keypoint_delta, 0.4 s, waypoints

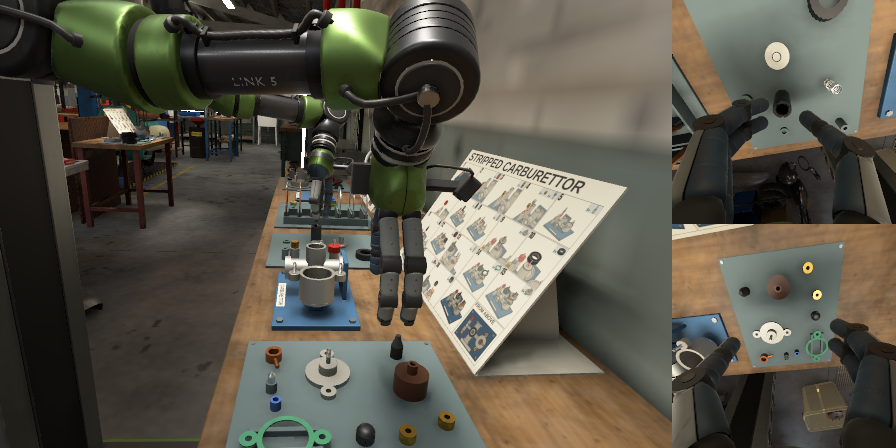R 66 184 399, 0 100 0, 7 0 -100, 99, tips 0 -59 145, 12 57 147, -12 57 147. L -27 247 920, 0 100 -1, -22 -1 -98, 34, tips 0 26 145, 12 -25 147, -12 -25 146. Base. Camera 331, 2 28 96, 100 -6 0

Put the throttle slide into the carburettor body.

R500500500500500504500500495t500500500i500500499m500500499 L495513500500500507498499498t500500500i500500500m500500500 B500500500
